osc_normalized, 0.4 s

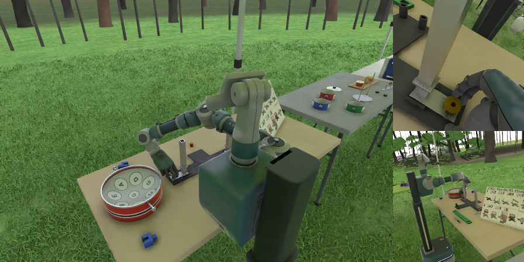R 497 -19 38, 0 -22 -98, -100 -3 0, 39, tips 15 22 125, 25 78 126, 7 74 126, -10 41 65, -22 40 59. Base. Camera -288 427 822, 68 -52 -52, -62 -78 -1

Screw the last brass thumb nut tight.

[-0.165, -0.070, 0.001, 0.000, 0.000, 0.000, 0.32, 0.000, 0.000, 0.000, 0.000, -0.018, -0.003, -0.002, 0.005, -0.003, 0.000, 0.000, 0.000, 0.006, -0.006, 0.006, 0.000, 0.001, 0.003]
